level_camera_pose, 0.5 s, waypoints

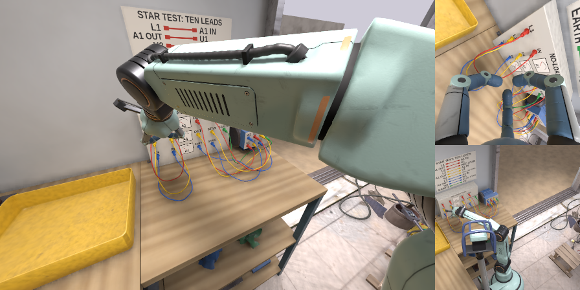R -173 202 413, -29 70 65, 65 -36 67, 20, tips 0 -18 133, 16 9 133, -16 9 132. Base. Head -24 30. Camera 1307, 0 51 86, 100 0 0
R457551353471570565565464567020t500500500i500500500m500500500 B500500500 E500500

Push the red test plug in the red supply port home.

R482549340474578557563469571020
